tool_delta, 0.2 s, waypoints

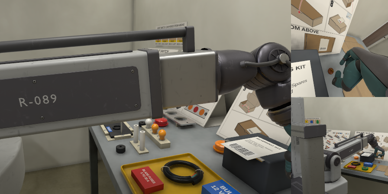R 304 231 333, 0 100 1, 89 1 -45, 6, tips 17 30 104, 18 66 105, 6 36 87, -8 32 79, -18 32 70. Base. Camera 282, 1 23 97, 100 -3 0

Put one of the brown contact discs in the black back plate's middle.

R499509528499500501500t500500500i500500500m500499500r500499500l500501500
